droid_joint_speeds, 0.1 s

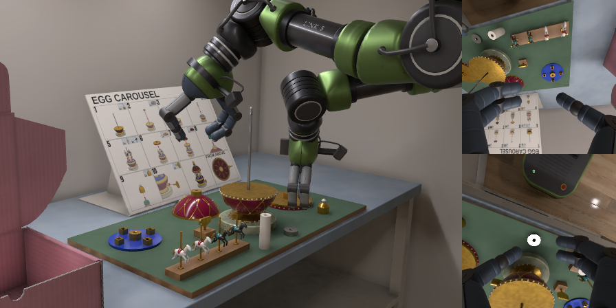R joints -44 8 69 -37 -89 -70, 413 10 82, -1 2 -100, -49 87 2, 47, tips 0 -33 130, 12 32 131, -12 32 131. L joints -7 -9 111 -38 -79 -91, 495 227 233, 33 -9 -94, 26 97 0, 48, tips 0 33 129, 12 -32 131, -12 -32 131. Torso joints 845. Base. Camera -177 898 422, 64 -73 -22, -75 -66 3

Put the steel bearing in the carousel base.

[0.00, 0.00, 0.00, 0.00, 0.00, 0.00, 0.62, 0.000, 0.000, 0.000, 0.000, 0.000, 0.000, 0.000, 0.000, 0.000, 0.00, 0.00, 0.00, 0.00, 0.00, 0.00, 0.62, 0.000, 0.000, 0.000, 0.000, 0.000, 0.000, 0.000, 0.000, 0.000, 0.000, 0.070, -0.065, 0.11]
